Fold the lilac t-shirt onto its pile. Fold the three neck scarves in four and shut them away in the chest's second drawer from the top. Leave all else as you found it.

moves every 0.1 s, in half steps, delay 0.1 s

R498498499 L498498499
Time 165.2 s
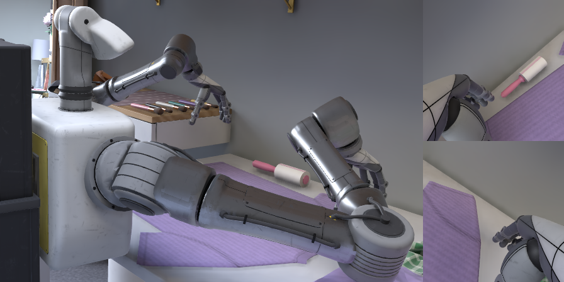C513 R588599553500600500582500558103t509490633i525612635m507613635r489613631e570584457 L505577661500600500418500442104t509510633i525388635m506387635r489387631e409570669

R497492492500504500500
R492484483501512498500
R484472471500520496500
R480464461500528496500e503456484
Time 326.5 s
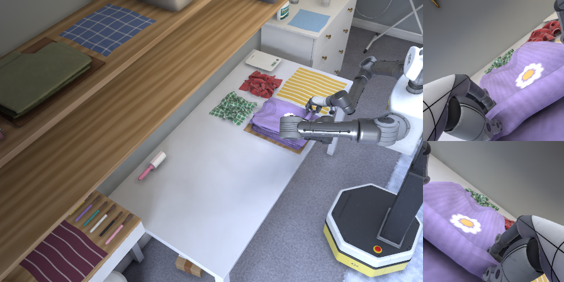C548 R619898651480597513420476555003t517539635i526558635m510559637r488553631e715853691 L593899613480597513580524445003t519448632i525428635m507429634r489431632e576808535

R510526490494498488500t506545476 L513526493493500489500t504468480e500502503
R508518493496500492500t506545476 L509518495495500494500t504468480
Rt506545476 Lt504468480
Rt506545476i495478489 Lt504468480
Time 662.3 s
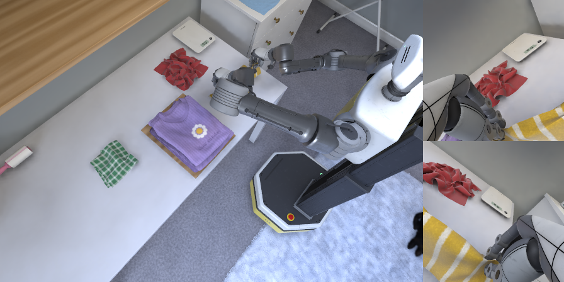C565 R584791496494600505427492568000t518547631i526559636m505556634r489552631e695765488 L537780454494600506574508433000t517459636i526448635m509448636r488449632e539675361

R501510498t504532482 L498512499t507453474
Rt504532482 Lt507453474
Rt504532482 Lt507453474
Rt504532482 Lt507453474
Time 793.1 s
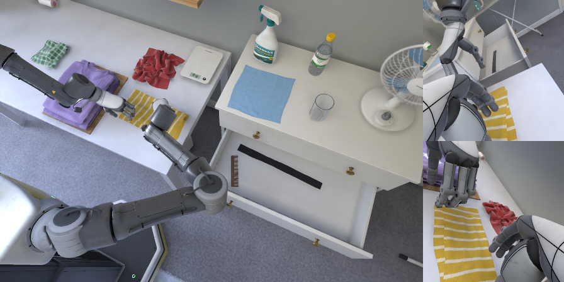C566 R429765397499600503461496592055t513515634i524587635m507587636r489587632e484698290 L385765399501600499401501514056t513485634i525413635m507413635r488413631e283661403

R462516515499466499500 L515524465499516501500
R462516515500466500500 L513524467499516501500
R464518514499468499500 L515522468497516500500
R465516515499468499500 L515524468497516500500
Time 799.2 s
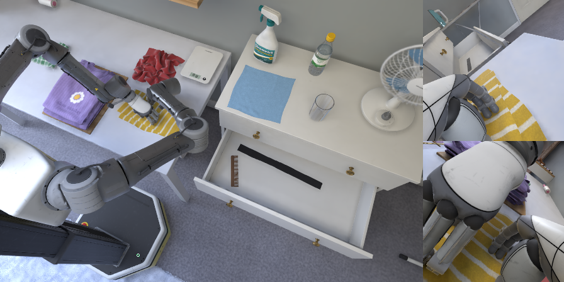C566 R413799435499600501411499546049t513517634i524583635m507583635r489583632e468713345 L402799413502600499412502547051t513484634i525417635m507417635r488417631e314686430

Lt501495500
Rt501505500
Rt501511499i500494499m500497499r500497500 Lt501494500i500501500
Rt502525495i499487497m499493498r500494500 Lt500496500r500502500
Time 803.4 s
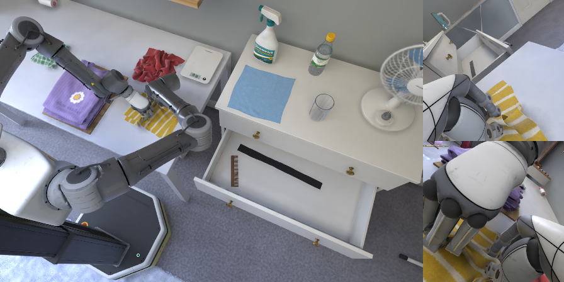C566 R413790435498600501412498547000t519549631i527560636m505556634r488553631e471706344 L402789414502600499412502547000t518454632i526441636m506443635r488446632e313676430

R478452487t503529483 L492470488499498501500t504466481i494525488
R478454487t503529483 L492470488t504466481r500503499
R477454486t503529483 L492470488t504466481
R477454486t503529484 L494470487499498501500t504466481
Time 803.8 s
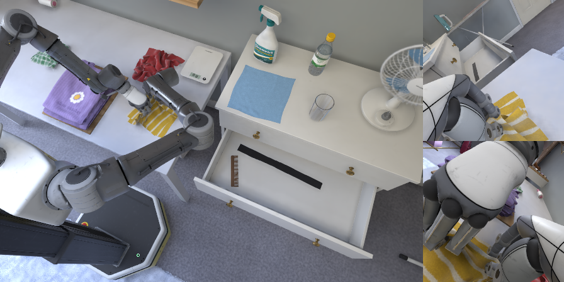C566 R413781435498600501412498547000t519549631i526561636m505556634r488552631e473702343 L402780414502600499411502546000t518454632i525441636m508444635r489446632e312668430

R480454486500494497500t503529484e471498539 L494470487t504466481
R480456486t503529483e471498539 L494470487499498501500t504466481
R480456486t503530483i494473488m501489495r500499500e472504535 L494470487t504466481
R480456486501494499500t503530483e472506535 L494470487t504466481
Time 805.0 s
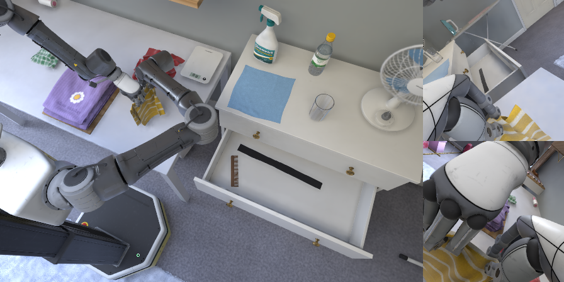C566 R413755434498600501410498545000t519549631i526561637m506556635r488551631e477687342 L402755412502600499411502545000t518454633i526442636m509443635r489446632e311643423

Rt504531482 Lt505464480
Rt504531482i493472487 Lt505464480i494526487
Rt504531482 Lt505464480
Rt504531482 Lt505464480
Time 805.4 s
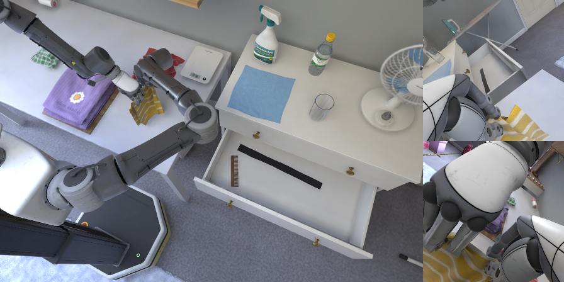C566 R412753434498600501410498544000t519549631i526560637m506556635r488551631e477686342 L402753412502600499410502544000t518454633i526442636m508444636r489447632e311641422

R484498488500496497500t504532482 Lt505464480
Rt504532482 Lt505464480
Rt504532481 Lt505464480
Rt504532481m500488493 Lt505464480
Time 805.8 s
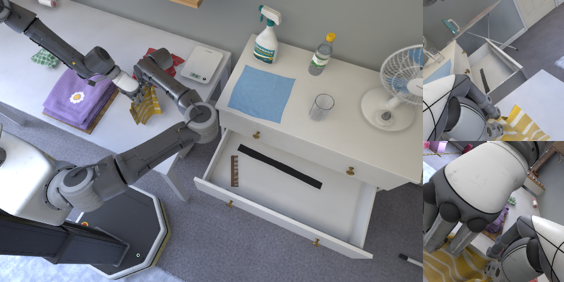C566 R412753434499600501410499544000t519549632i527560637m506555635r488551631e477686342 L402753412502600499410502544000t518454633i526442636m508444636r489447632e311641422

Rt504532481 Lt505464480
Rt504532481 Lt505464480
Rt504532481 Lt505464480
Rt504532481 Lt505464480
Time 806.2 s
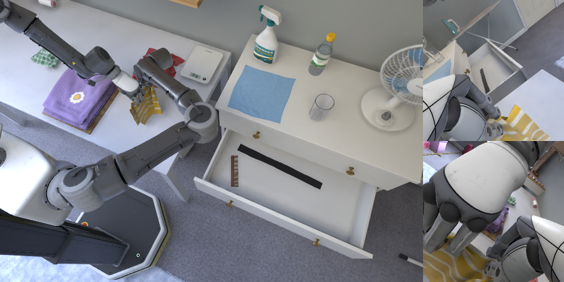C566 R412753434499600501410499544000t519549632i527560637m507556635r488551631e477686342 L402753412502600499410502544000t518454633i526441636m508444636r489447632e311641422

Rt504532481 Lt505464480
Rt504532481 Lt505464480
Rt504532481 Lt505464480
Rt504532481 Lt505464480
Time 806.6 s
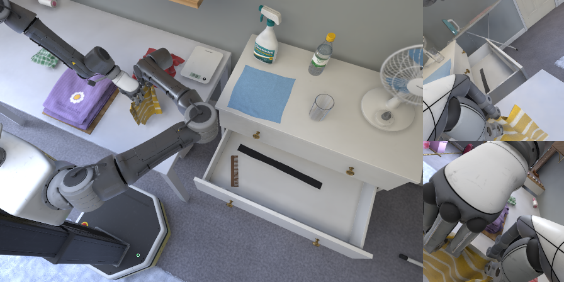C566 R412753434499600501410499544000t519549632i527560637m507556635r488551631e477686342 L402753412502600499410502544000t518454633i526441636m508443636r489447632e311641422

Rt504532481 Lt505464480
Rt504532481 Lt505464480
Rt504532481 Lt505464480
Rt504532481 Lt505464480
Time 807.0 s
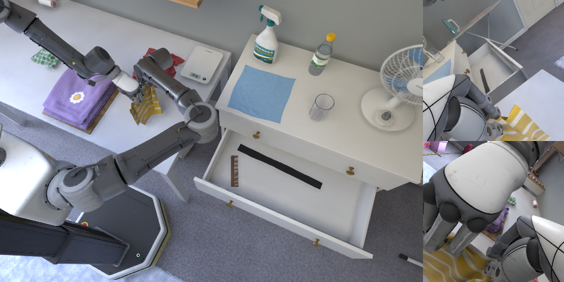C566 R412753434499600501410499544000t519549632i527560637m507556635r488551631e477686342 L402753412502600499410502544000t518454633i526441636m508443636r489447632e311641422

Rt504532481 Lt505464480
Rt504532481 Lt505464480
Rt504532481 Lt505464480
Rt504532481 Lt505464480
Rt504532481 Lt505464480
Rt504532481 Lt505464480
Rt504532481 Lt505464480
Rt504532481 Lt505464480
Rt504532481 Lt505464480
Rt504532481 Lt505464480
R485498486499496501500t504532481 L495504491499500501500t505464480
R483496483493496504500t504532481 L495498491491500505500t505464479
R479496479486494505500t504532481e460526552 L496490490483498507500t505464479
R472494474477494510500t504532481e453526561 L495478488475498511500t505464480
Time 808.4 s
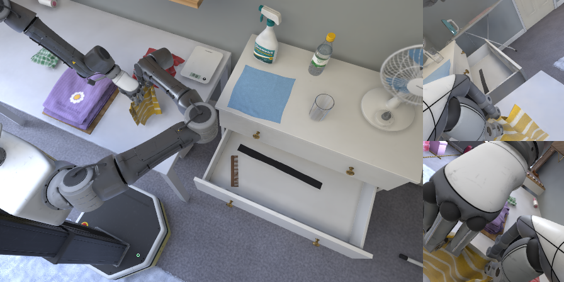C566 R412753433497600498410498544000t519549632i527560637m507556635r488551631e477686342 L401752412500600496410502544000t518454633i526441636m508443636r489447632e313638421

R465492470469492514500t504532481e448534562 L491474487469498514500t505464480
R464492465468490515500t504532481m498487493e444540566 L488472484466498516500t505464480e581522479
R460492464469490514500t504532481 L487474482468498518500t505464479m497515492e561546499
R459492467475490511500t504532481 L485484484474500515500t505464479e549556510
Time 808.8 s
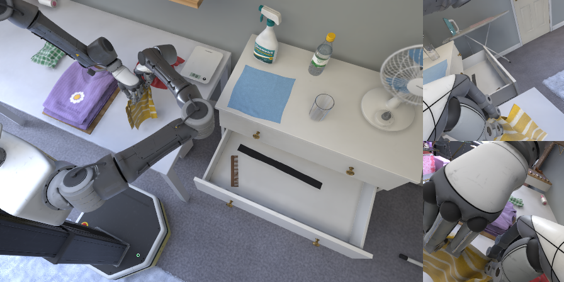C566 R411752430487596477410499545000t519549632i527560637m505556635r488551631e473687346 L401745409491597476410503544000t518454633i526441636m508443636r489447632e323630413

R461494468484488509500t504532481m503490494 L485490484480500510500t505464479e542558514
Rt504532481 Lt505464480i494527487
Rt504532481 Lt505464480
R468494473501488499500t504532481 Lt505464479
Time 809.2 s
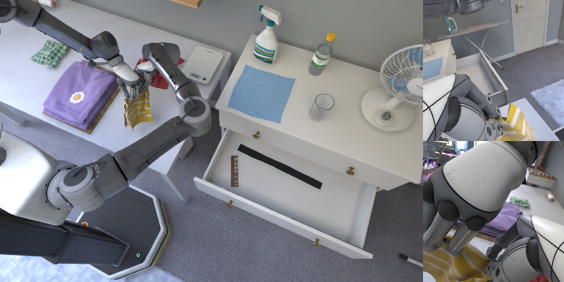C566 R409752428480591464411498545000t519549632i527560637m505553635r488551631e471689349 L399742408484592463410502543000t518454633i526441636m509444636r489446632e325631413

Rt504532481 Lt505463479
Rt504532481 Lt505463479
Rt504532481 Lt505463479
Rt504532481 Lt505463479
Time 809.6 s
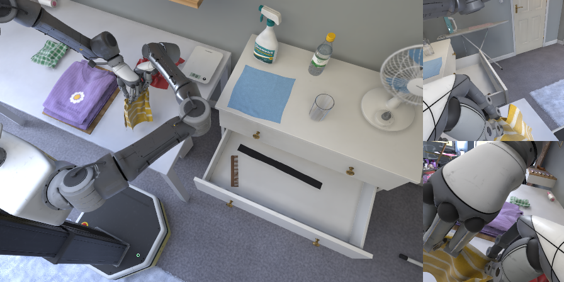C566 R409751428480591464411499545000t519549632i527560637m505554635r488551631e471689349 L399742408483591463410501544000t518454633i525442637m509444636r489446632e325631413

Rt504532481 Lt505463479
Rt504532481 Lt505463479
Rt504532481 Lt505463479
Rt504532481 Lt505463479
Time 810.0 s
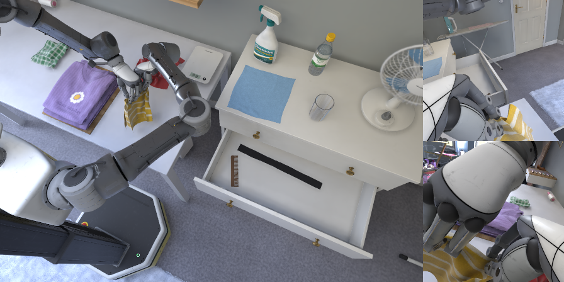C566 R409751428480591464411499545000t519549632i527560637m505554635r488551631e471689349 L399742408483591463410501544000t518454633i525442637m509444636r489446632e325631413

Rt504532481 Lt505463479
Rt504532481 Lt505463479
Rt504532481 Lt505463479
Rt504532481 Lt505463479
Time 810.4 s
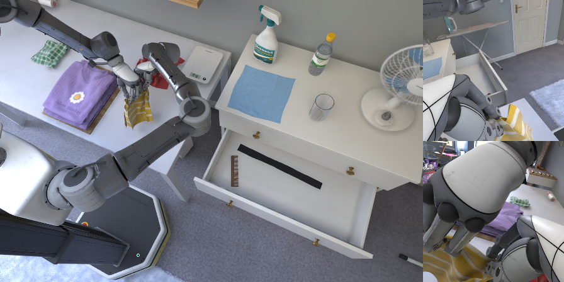C566 R409751428480591464411499545000t519549632i527560637m505554635r488551631e471689349 L399742408483591463410501544000t518454633i525442637m509444636r489446632e325631413

Rt504532481 Lt505463479
Rt504532481 Lt505463479
Rt504532481 Lt505463479
R469496474t504532481 Lt505463479
R473496473506492498500t504532481 L497508484501500499500t505463479
R480496472510494494500t504532481 L501512480506504495500t505463479e526560523
R490496468515498490500t504532481 L508516476512506492500t505463479e520566528
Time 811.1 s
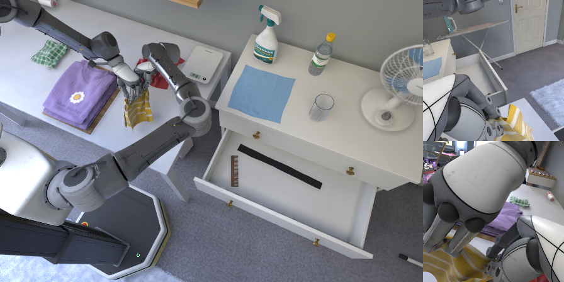C566 R409751427481592465411498546000t519549632i527560637m505554635r488551631e472688348 L399742408484592464410501544000t518454633i525442637m509444636r489446632e325631413

R496496469519502488500t504532481 L513520475515508490500t505463479e518570529
R502498469521504487500t504532481 L517520477516508488500t505463479e521570527
R503498470521504487500t504532481 L517520480516508488500t505463479
R506498473521506487500t504532481 L518520481518508487500t505463479
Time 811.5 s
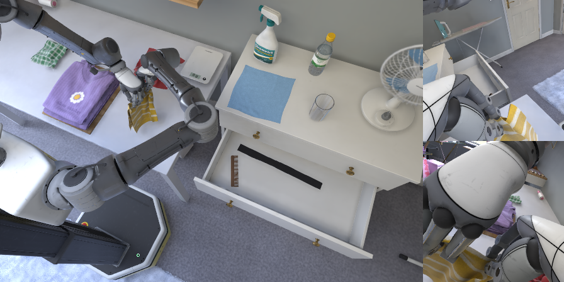C566 R413752425486596477414500551000t519549632i527560637m505554635r488551631e478685341 L403745404488596475414502550000t518454633i526442637m509444636r489447632e322635416

R508498476521506487500t504532481 L518520481518508487500t505463479
R511500477519508486500t504532481 L517522480518508487500t505463479
R512502481518508487500t504532481 L515522478516508488500t505463479
R511502485515508490500t504532481 L512520484513506491500t505463479
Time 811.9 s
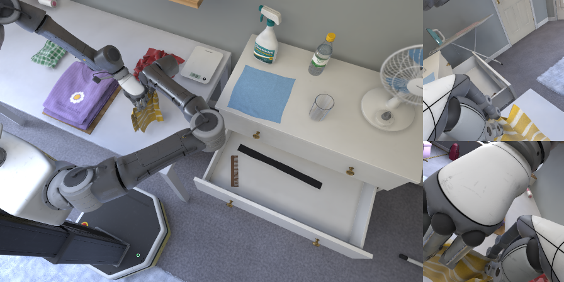C566 R418751422494600493418499557000t519549632i527560637m505554635r488551631e483681332 L408749401495599488418503557000t518454633i526442637m509444636r489448632e322638418

R508502488510506494500t504532481 L508514488510504494500t505463479
Rt504532481 L503508492506502495500t505463479
R499502499503502497500t504532481 Lt505463479
Rt504532481 Lt505463479
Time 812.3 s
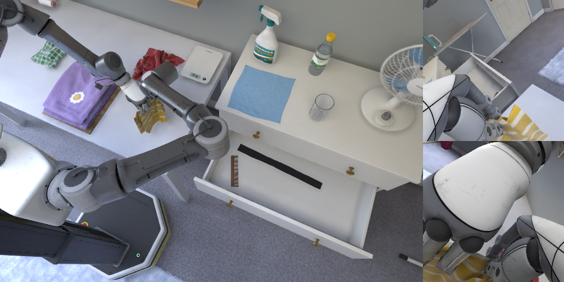C566 R421751421498600501420498560000t519549632i527560637m505554635r488551631e485680326 L410751399500600496420502560000t518454633i526442637m509444636r489448631e323641418

Rt504532481 Lt505463479
Rt504532481 Lt505463479
Rt504532481 Lt505463479
Rt504532481 Lt505463479
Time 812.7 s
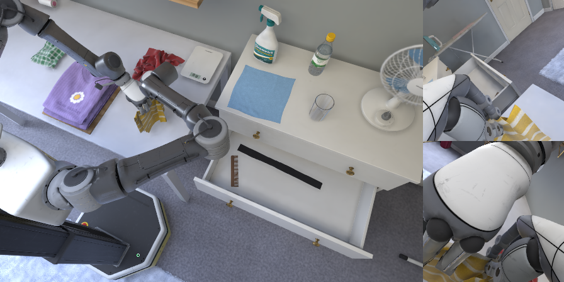C566 R421751421499600501420498560000t519549632i527560637m505554635r488551631e485680326 L410751400500600496420503560000t518454633i526442637m509444636r489448631e323641419

Rt504532481 Lt505463479 B500498500
Rt504532481 Lt505463479 B500494500
Rt504532481 Lt505463479 B499489500
Rt504532481 Lt505463479 B499484500
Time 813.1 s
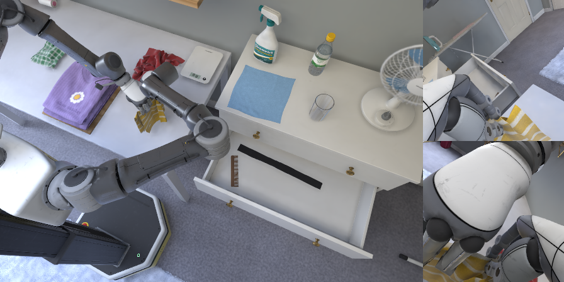C566 R421751421499600501420498560000t519549632i527560637m505554635r488551631e486680326 L411751399501600496420503560000t518454633i526442637m509444636r489448631e324641418

Rt504532481 Lt505463479 B499479500
Rt504532481 Lt505463479 B499475501
Rt504532481 Lt505463479 B498470501
Rt504532481 Lt505463479 B498466500
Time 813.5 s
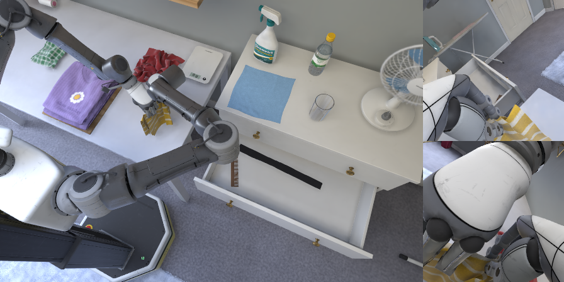C566 R429751416499600501420498560000t519549632i527560637m505554635r488551631e494680322 L419751395501600496420503560000t518454633i526442637m509444636r489448631e332641414

Rt504532481 Lt505463479 B498462500
Rt504532481 Lt505463479 B498459500
Rt504532481 Lt505463479 B498455500
Rt504532481 Lt505463479 B498451500
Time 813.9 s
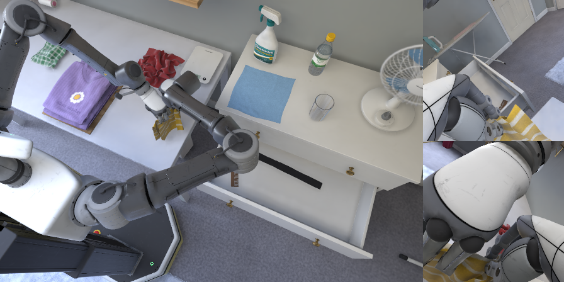C566 R444751409499600501420498560000t519549632i527560637m505554635r488551631e509680314 L433751388501600496420503560000t518454633i526442637m509444636r489448631e346641407

Rt504532481 Lt505463479 B497448501
Rt504532481 Lt505463479 B497445501
Rt504532481 Lt505463479 B497442500
Rt504532481 Lt505463479 B497440500
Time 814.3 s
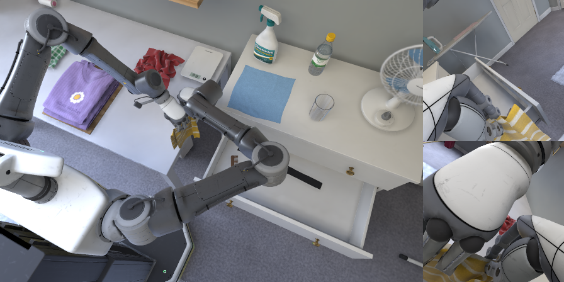C566 R464751399499600501420498560000t519549632i527560637m505554635r488551631e529680304 L454751377501600496420503560000t518454633i526442637m509444636r489448631e366641396

Rt504532481 Lt505463479 B496437501
Rt504532481 Lt505463479 B496435501
Rt504532481 Lt505463479 B497433500
Rt504532481 Lt505463479 B497432500
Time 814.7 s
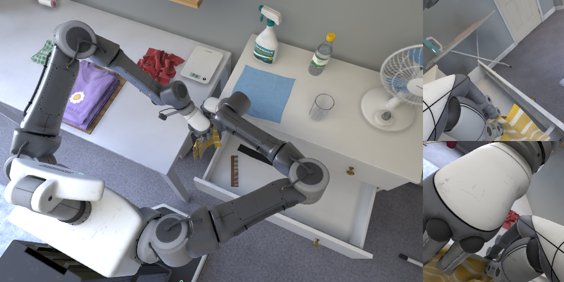C566 R488751386499600501420498560000t519549632i527560637m505554635r488551631e553680291 L478751365501600496420503560000t518454633i526442637m509444636r489448631e391641383

Rt504532481 Lt505463479 B496431501
Rt504532481 Lt505463479 B496430501
R497502497t504532481 Lt505463479 B496429501
Rt504532481 L496504496t505463479 B496429500
